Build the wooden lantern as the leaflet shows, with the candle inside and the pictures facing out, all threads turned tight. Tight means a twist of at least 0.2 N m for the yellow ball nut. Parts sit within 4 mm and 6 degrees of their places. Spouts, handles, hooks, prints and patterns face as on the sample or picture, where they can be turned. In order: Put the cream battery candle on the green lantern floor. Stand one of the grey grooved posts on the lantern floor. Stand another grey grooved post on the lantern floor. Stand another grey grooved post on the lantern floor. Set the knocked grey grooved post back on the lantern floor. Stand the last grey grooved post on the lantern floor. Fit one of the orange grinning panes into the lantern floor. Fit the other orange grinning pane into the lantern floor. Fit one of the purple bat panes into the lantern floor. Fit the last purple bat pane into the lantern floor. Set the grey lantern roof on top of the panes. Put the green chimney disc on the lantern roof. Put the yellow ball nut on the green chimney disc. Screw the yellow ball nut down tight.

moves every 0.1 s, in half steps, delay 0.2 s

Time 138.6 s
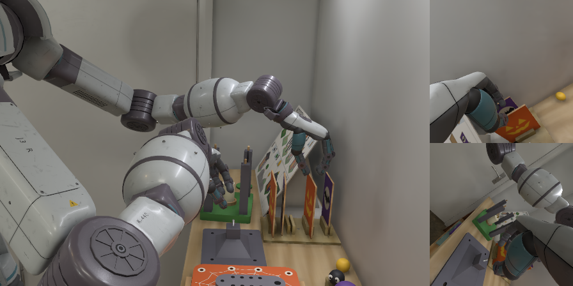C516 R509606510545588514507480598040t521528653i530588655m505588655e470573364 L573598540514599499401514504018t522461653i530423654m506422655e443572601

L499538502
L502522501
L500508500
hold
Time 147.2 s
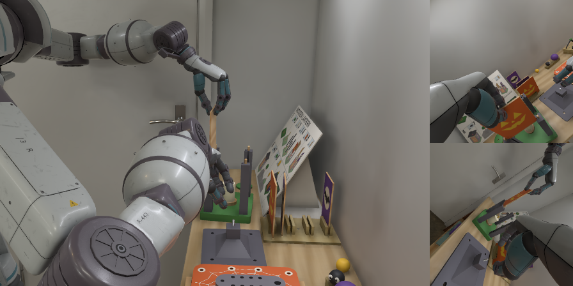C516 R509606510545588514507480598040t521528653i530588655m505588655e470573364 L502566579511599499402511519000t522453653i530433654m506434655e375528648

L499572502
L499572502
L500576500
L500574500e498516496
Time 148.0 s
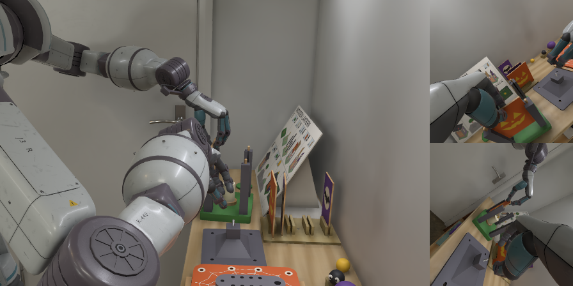C516 R509606510545588514507480598040t521528653i530588655m505588655e470573364 L502595579509600500402509519000t522453653i529433654m506434655e375536646

L500522500
L500520500
L500512500
hold
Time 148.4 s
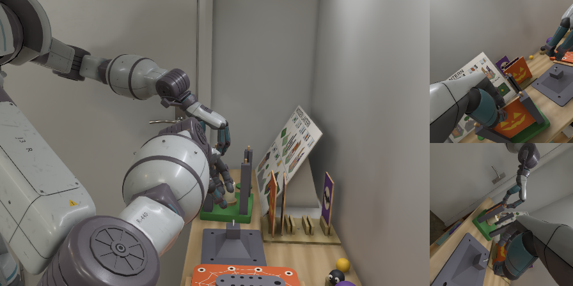C516 R509606510545588514507480598040t521528653i530588655m505588655e470573364 L502603579509600500402509519000t522453653i529433654m506434655e375539646

hold
R513496502500514503500t500503500i500496500m500495499 L500502500t500492497i500505498m500503498
R526492505500526507500t500507500i500493500m500494499 L500498500t500501500i500501500m500501500
R534490505500532510500t500510500m500494500 Li500499500m500499500
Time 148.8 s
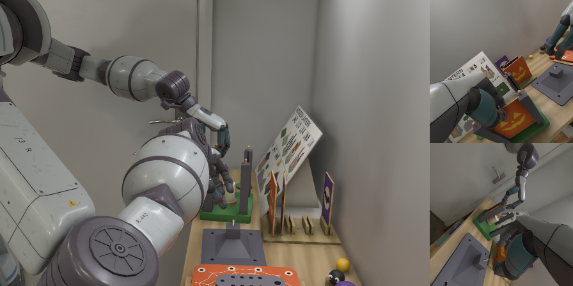C516 R509606510545588514508480598040t521528653i530588655m505588655e470573364 L502604578509600500402509519000t522453653i529433654m506434654e375540646

R535490506500534510500t500504500i500495500m500495500 L502498501i500499500
R536490505500536510500t500503500i500495500m500495500 L500498500t500500499i500499500m500499500
R535488504500538510500i500499500m500499500 L500494500t500501500i500499500m500498500
R535488504500538510500t501509498i500495498m501498499 L500470500t500505500i500495500m500494500
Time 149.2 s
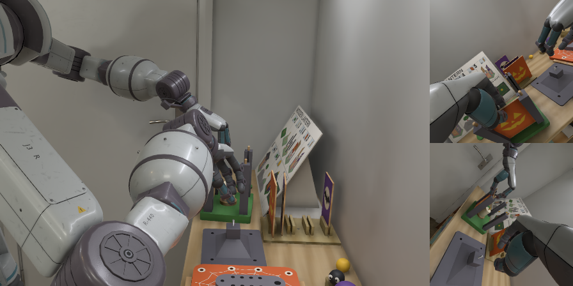C516 R516605511540591504532482593024t521536653i530580655m505580654e471578371 L503603579509600500402509519002t522455653i530432655m506433655e375540646

R534490505503536510500t500502500i500499500m500499500e514514548 L500444500500502500500t500506501i500493500m500492500
R536490505503536510500t500503499i500497499 L500432500500510500500t500504500
R536492502503536510500t500509497i500493498m500496499 L500434500499518502500t500501500
R535490504504536508500t500499500i500501500m501500500 L503448500499526502500
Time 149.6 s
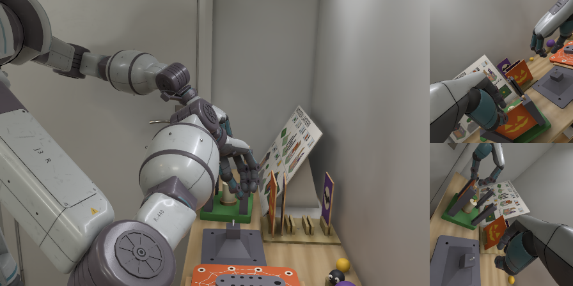C516 R523603511532595496557484580017t522540653i530577654m506578654e473582381 L503595579509600500402509520013t522460653i530426654m506426655e375538646

R535490504504538508500t500504499i500498500m500498499 L505462496500534503500
R535490504506538509500t499494502i500504502m500501501 L509470494500538503500
R538490503507536508500t500499500i500501500m500499500 L513474492499538502500
R538490503505536506500t500495502i500503501m500501501 L517478488499538502500
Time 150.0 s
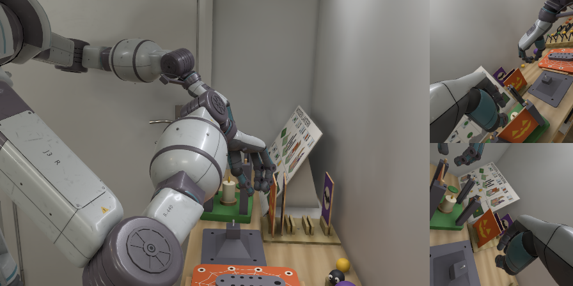C516 R530601511523597491578487561011t522544651i530574653m506576654e475585391 L503585578508600499409508540015t522460653i530424655m506424655e376533647

R536492502505536506500t500497501 L519482484500538503500
R532490501506532505500e508500536 L520484483500538503500
R526492502508524503500 L523490482500538503500
R517494500504516501500 L524490481502538501500
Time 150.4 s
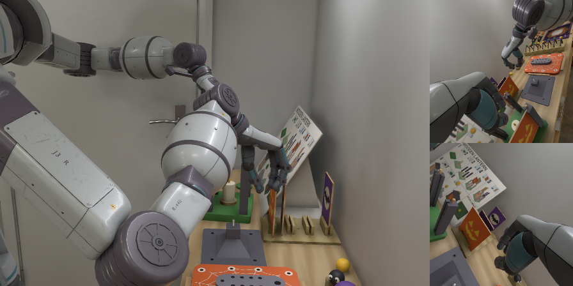C516 R537599512515598491592490538018t521539653i530577655m506577655e476588401 L506581575506600497424507564015t522460653i530424655m506424655e383536646

R507502500 L524496478502538501500
L524496481502538501500
L524496481502538501500
R500500500500500500500 L526498479502538501500e566516475
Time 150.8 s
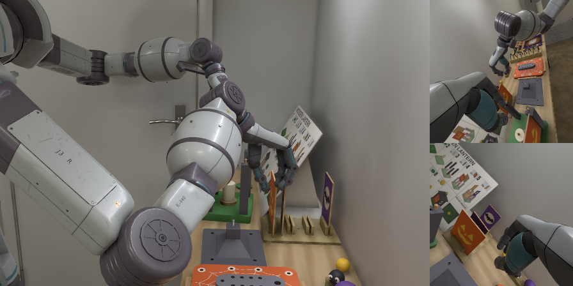C516 R540598512513599492595490529018t521539653i530577655m506577655e477588405 L511579571504600496445506583015t522460653i530424655m506424655e394543642

L524500478502538501500
L524500478502538501500
L524502478502538501500
L526502479503538502500
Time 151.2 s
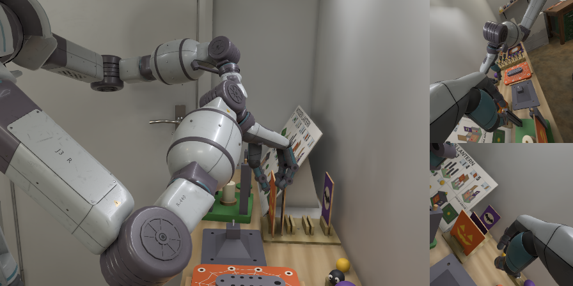C516 R541598512513599492595490529018t521539653i530577655m506577655e477587405 L516578567503600496470505595015t522460653i530424655m506424655e408547637

L526502479503536502500
L527502478502536501500
L525504476502538501500
L524506478503538500500
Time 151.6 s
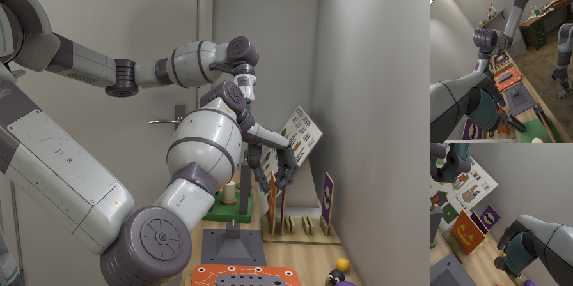C516 R541598512513599492595490529018t521539653i530577655m506577655e477587405 L522579562501600496498504600015t522460653i530424655m506424655e422550630

L524504478503538500500
L524504478503538500500
L524506478503538500500
L524506478503538500500e557486460
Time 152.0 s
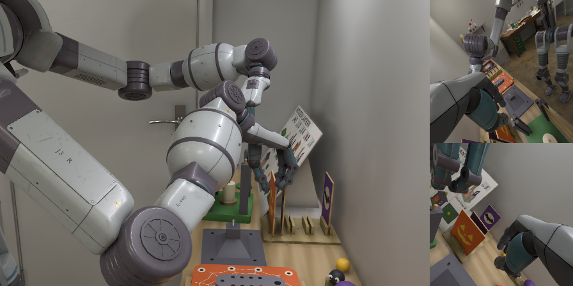C516 R541598512513599492595490529018t521539653i530577655m506577655e477587405 L527580558500600497526503596015t522460653i530424655m506424655e435551621

L524508478503538500500e555472466
L524506478503538500500e553456472
L523508480503538500500e551444476
L524508478503538500500e549442474
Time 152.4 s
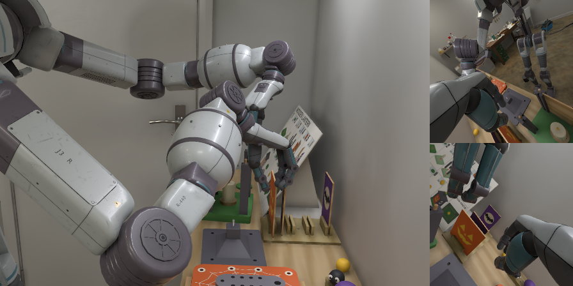C516 R541598512513599492595490529018t521539653i530577655m506577655e477587405 L532581553500600498552502585015t522460653i530424655m506424655e447548613

L523510480504538498500e547444470
L523512480502538497500e544446468
L523510480501536498500e541444466
L520514483501536498500e540446463
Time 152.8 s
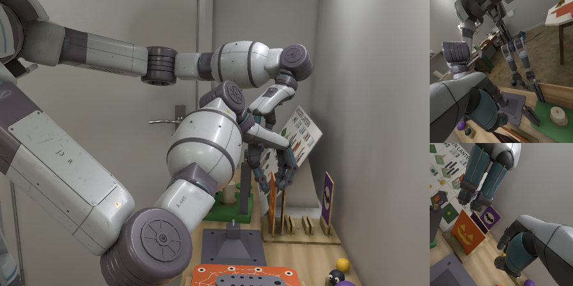C516 R540598512513599492595490529018t521539653i530577655m506577655e477588405 L537584549500600500574500567015t522460653i530424655m506424655e458536607

L519518482501538498500e539450462
L519516484502538497500e536458462
L516520485502538497500e533466460
L514524488501538498500e529470462
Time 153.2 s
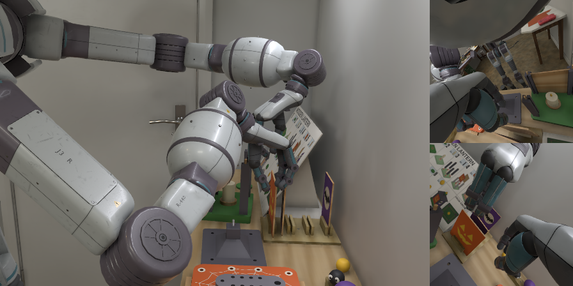C516 R541598512513599492595490529018t521539653i530577655m506577655e477587405 L541587545501600500590499544015t522460653i530424655m506424655e467525599

L513524490501538498500e524482465
L507530490501538498500e520492470
L505530494502538497500e516482475
L504522498502530497500e512482481
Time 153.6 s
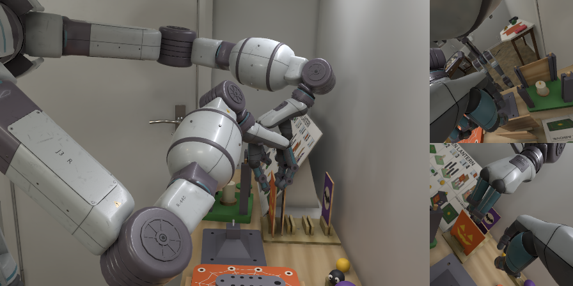C516 R540598512513599492595490529018t521539653i530577655m506577655e477588405 L544592543502600500598498517015t522460653i530424655m506424655e473519591

L501524498501522498500e507496488
L500520500500512500500e502504494
L502506501501506498500
hold
